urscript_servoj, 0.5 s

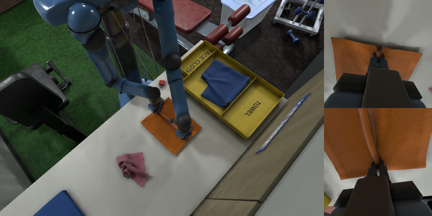R joints -16 -8 121 -1 -109 16, 371 -134 19, 6 0 -100, -1 -100 0, 12. L joints -35 52 29 -4 -76 35, 608 -138 20, 11 0 -99, 0 -100 0, 9. Torso joints 654. Base. Camera 783 -437 1206, -31 26 -91, 70 71 -4
servoj([-0.2820, -0.1449, 2.1073, -0.0154, -1.9077, 0.2821]) # right
rq_move(221) # right
servoj([-0.6098, 0.9120, 0.5085, -0.0616, -1.3338, 0.6186]) # left
rq_move(230) # left
set_torso([0.654])
set_base([0.000, 0.000, 0.0000])

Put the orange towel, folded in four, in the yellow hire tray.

servoj([-0.2925, -0.1664, 2.1675, -0.0276, -1.8953, 0.2894]) # right
rq_move(237) # right
servoj([-0.6046, 0.8520, 0.6638, -0.0603, -1.4091, 0.6096]) # left
rq_move(243) # left
